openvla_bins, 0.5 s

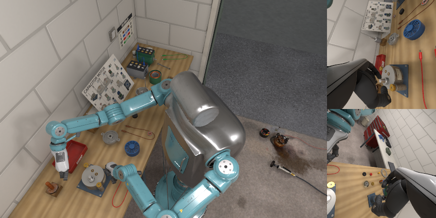R -453 291 1022, -23 64 73, 28 76 -58, 14, tips 17 26 106, 17 68 108, 6 43 74. L -283 359 1163, -37 74 56, 57 65 -49, 14, tips 17 -27 107, 17 -67 108, 7 -43 74. Base. Camera 1323, 2 -61 -79

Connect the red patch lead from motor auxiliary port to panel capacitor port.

128 128 128 128 128 128 38 128 128 128 128 128 128 128 128 128 133 127 139 153 140 94 36 128 128 128 128 128 128 128 128 128 128 128 128
